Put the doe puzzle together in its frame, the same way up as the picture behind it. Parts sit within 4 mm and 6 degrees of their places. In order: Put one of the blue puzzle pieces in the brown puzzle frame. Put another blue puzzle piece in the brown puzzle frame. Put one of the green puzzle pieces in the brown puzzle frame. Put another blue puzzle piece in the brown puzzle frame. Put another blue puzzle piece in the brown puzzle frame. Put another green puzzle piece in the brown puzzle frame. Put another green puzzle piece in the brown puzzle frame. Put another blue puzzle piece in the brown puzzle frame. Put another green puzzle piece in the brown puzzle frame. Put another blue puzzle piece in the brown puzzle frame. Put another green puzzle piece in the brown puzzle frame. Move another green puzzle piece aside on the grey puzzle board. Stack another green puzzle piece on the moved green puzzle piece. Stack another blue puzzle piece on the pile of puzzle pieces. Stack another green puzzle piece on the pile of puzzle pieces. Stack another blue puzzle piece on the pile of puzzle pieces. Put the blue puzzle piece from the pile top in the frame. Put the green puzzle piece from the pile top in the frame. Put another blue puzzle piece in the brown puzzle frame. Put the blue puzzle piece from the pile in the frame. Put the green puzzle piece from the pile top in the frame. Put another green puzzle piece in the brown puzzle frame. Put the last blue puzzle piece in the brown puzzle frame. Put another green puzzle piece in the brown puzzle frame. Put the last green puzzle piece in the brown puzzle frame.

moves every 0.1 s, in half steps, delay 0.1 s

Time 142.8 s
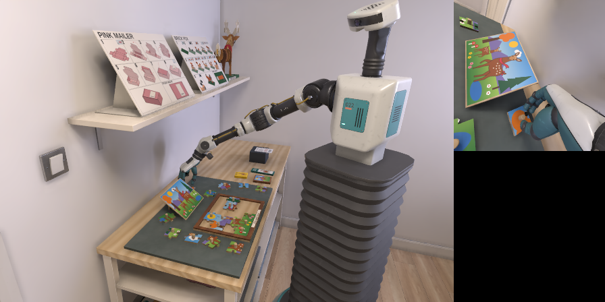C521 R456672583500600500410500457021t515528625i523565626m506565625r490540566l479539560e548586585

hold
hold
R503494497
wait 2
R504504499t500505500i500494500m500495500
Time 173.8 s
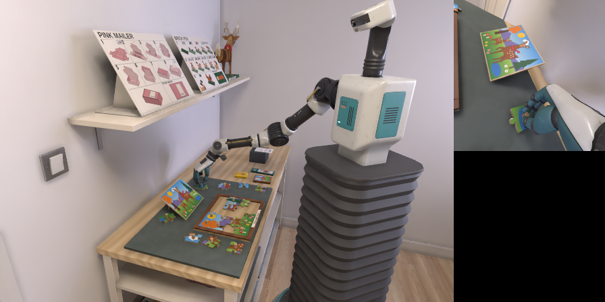C521 R472676591498600499408497460003t516537625i524556626m506555626r490541559l478540554e568604582

R489496459
R487494460
R491496465
R495496474
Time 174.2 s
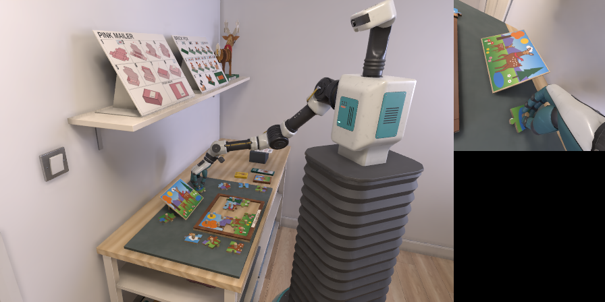C521 R469676583498600499408497460003t516537625i524556626m506555626r490541559l478540554e567606578

R499500485
hold
R502498499
hold
hold
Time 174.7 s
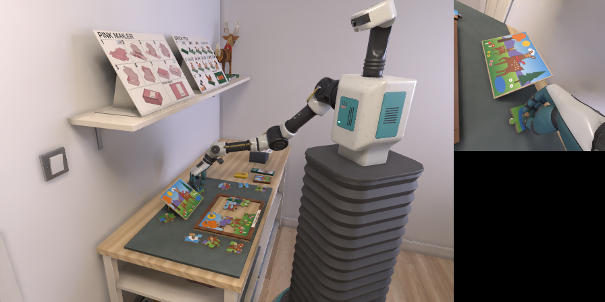C521 R468676580498600499408497460004t516537625i524556626m506555626r490541559l478540554e566606576

Rt500503499i499498499m500498499
Rt500501500i500501500m500499500
Rt500498500i500502500m500502500
Rt500496500i500504500m500505500
Rt500491500i500509500m500511500r500500502l500500501
Rm500510499r500499503l501499503
Rt500496500i500505500m500505500r500498503l501498503
Rr500499503l501498503
